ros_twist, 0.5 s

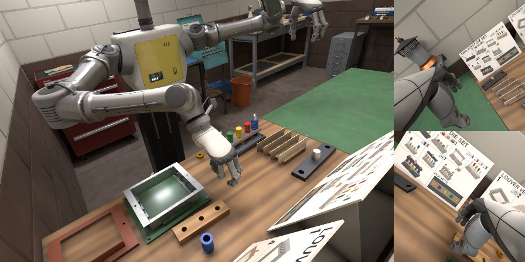R 721 -157 107, -1 2 -100, 100 3 0, 45, tips 14 20 134, 26 81 135, 7 82 135, -11 44 71. L 615 335 363, 0 0 -100, -100 0 0, 66, tips 12 -10 134, 25 -92 136, 6 -92 136, -11 -44 71. Base. Camera 1066 -433 534, -73 44 -53, 58 80 -13

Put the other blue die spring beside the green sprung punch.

right_twist: {linear: {x: 0.118, y: -0.193, z: -0.053}, angular: {x: -0.02, y: -0.01, z: -0.03}}
right_gripper: {position: 0.045}
right_thumb: {thumb_x: 0.000, thumb_y: 0.000, thumb_z: 0.000}
right_index: {index_x: 0.000, index_y: 0.000, index_z: 0.000}
right_middle: {middle_x: 0.000, middle_y: 0.000, middle_z: 0.000}
right_ring: {ring_x: 0.000, ring_y: 0.000, ring_z: 0.000}
left_twist: {linear: {x: 0.000, y: -0.001, z: 0.000}, angular: {x: 0.00, y: 0.00, z: 0.00}}
left_gripper: {position: 0.066}
left_thumb: {thumb_x: 0.000, thumb_y: 0.000, thumb_z: 0.000}
left_index: {index_x: 0.000, index_y: 0.000, index_z: 0.000}
left_middle: {middle_x: 0.000, middle_y: 0.000, middle_z: 0.000}
left_ring: {ring_x: 0.000, ring_y: 0.000, ring_z: 0.000}
cmd_vel: {linear: {x: 0.000, y: 0.000}, angular: {z: 0.000}}
